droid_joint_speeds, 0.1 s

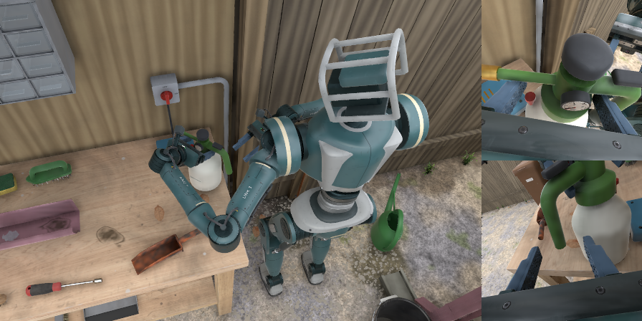R joints 57 -8 -84 107 -117 40 7, 165 295 184, -32 87 -37, 95 28 -16, 60. L joints 97 140 -95 119 -38 76 -80, 208 432 212, 53 -67 -53, -78 -62 0, 92. Torso joints 447. Camera -578 545 1260, 54 -18 -82, -27 -96 4

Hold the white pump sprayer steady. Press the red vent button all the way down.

[0.00, -0.01, 0.00, -0.02, 0.02, 0.00, -0.01, 0.46, 0.02, -0.07, -0.13, 0.02, -0.03, 0.02, -0.11, 0.16, 0.000]
